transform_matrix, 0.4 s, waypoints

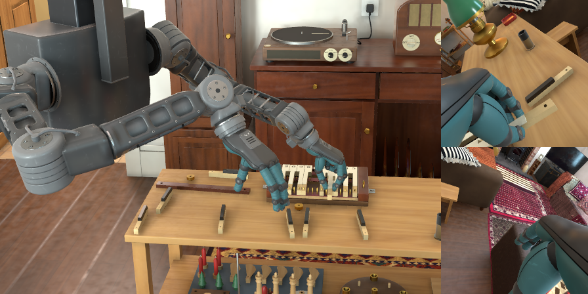R 588 -61 345, 0 0 -100, 100 0 0, 96, tips 15 -12 123, 21 106 124, 4 106 125, -13 107 122. L 409 493 93, 2 1 -100, -85 -53 -2, 8, tips 15 -36 124, 24 -58 125, 6 -59 125, -10 -42 56. Base. Camera 1409 -1121 1019, -60 69 -39, 76 64 -4
right matrix: 0.000 1.000 0.000 0.588 1.000 0.000 0.001 -0.061 0.001 0.000 -1.000 0.345; gripper: 0.096; thumb: 0.015 -0.012 0.123; index: 0.021 0.106 0.124; middle: 0.004 0.106 0.125; ring: -0.013 0.107 0.122
left matrix: 0.526 -0.850 0.022 0.409 -0.851 -0.526 0.007 0.493 0.006 -0.023 -1.000 0.093; gripper: 0.008; thumb: 0.015 -0.036 0.124; index: 0.024 -0.058 0.125; middle: 0.006 -0.059 0.125; ring: -0.010 -0.042 0.056
base: 0.000 0.000 0.000

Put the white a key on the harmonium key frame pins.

right matrix: 0.000 1.000 0.000 0.588 1.000 0.000 0.000 -0.061 0.000 0.000 -1.000 0.345
left matrix: 0.522 -0.852 0.024 0.331 -0.853 -0.522 0.012 0.551 0.003 -0.027 -1.000 0.092; gripper: 0.000; thumb: 0.017 -0.050 0.119; index: 0.023 -0.052 0.123; middle: 0.006 -0.053 0.122; ring: -0.010 -0.042 0.055
